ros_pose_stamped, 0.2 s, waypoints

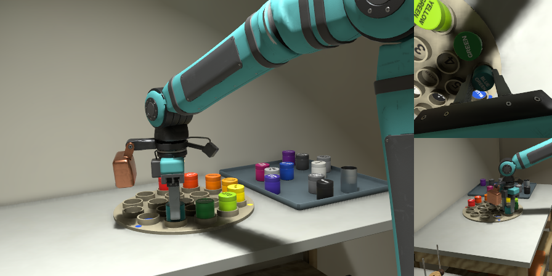R 647 144 40, 0 0 -100, -93 36 0, 40. Camera -281 459 362, 91 -39 -17, -40 -92 -5
pose: {position: {x: 0.6465, y: 0.1444, z: 0.0397}, orientation: {x: -0.567, y: 0.824, z: 0.000, w: 0.000}}
gripper: {position: 0.0400}

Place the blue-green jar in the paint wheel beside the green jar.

pose: {position: {x: 0.6461, y: 0.1443, z: 0.0399}, orientation: {x: -0.567, y: 0.824, z: 0.000, w: 0.001}}
gripper: {position: 0.0520}
